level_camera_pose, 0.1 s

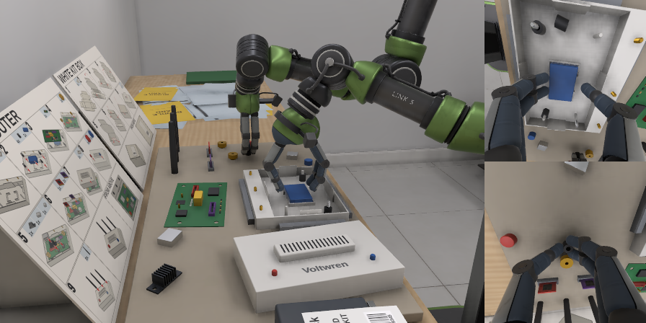R 9 390 1057, 1 100 -9, 18 -9 -98, 3, tips 0 -10 146, 12 10 147, -12 10 147. L 102 379 817, 3 100 -1, -99 3 -13, 48, tips 0 33 145, 12 -32 146, -12 -32 146. Base. Camera 435, -1 38 93, 100 1 0
R502598514501600491518491402003t500500500i500500500m500500500 L526595454503600499401503487048t500500500i500500500m500500500 B500500500

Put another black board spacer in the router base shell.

R504596511484598490492489401000t500506497i500494497m500493498 L517589444503600499406502467049
